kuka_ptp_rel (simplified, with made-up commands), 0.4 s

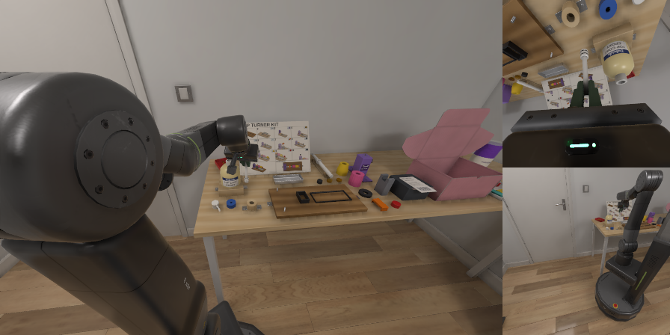R joints 37 7 92 -8 44 12, 392 -362 992, 42 -44 -79, 72 70 0, 8. Torso joints 253. Head -34 31. Camera -96 -52 1318, 71 -48 -51, -57 -82 0

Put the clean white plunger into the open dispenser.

PTP_REL {A1 -4.89, A2 5.21, A3 -13.39, A4 0.92, A5 7.88, A6 -1.59}
GRIP(0.4)
